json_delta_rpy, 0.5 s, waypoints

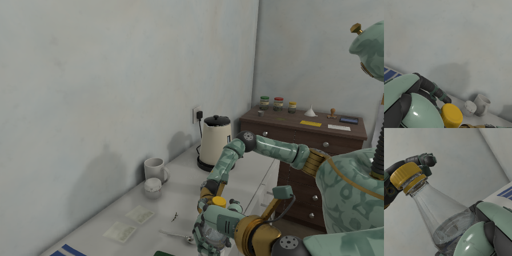R 474 13 134, -30 94 -13, 95 31 4, 19, tips 9 23 100, 14 57 102, 3 53 102. L 475 -14 229, -32 -89 -31, -94 34 0, 29, tips 13 -10 104, 13 -68 106, 5 -36 62. Camera 634 384 552, -23 -91 -34, -97 25 -1

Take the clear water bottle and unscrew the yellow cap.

{"right": {"position": {"x": -0.4, "y": -0.3, "z": 0.8}, "rotation": {"roll": 0.0, "pitch": 0.0, "yaw": -0.6}, "grip": 0.06, "thumb": {"thumb_x": 8.0, "thumb_y": 36.7, "thumb_z": -17.9}, "index": {"index_x": 2.8, "index_y": -23.3, "index_z": -6.9}, "middle": {"middle_x": 0.5, "middle_y": -4.5, "middle_z": -2.2}}, "left": {"position": {"x": -0.1, "y": -0.1, "z": 0.1}, "rotation": {"roll": -0.1, "pitch": 0.0, "yaw": 0.1}, "grip": 0.26, "thumb": {"thumb_x": 0.0, "thumb_y": -5.1, "thumb_z": 0.0}, "index": {"index_x": 0.0, "index_y": 5.0, "index_z": 0.0}, "middle": {"middle_x": 0.0, "middle_y": -0.1, "middle_z": -0.5}}}
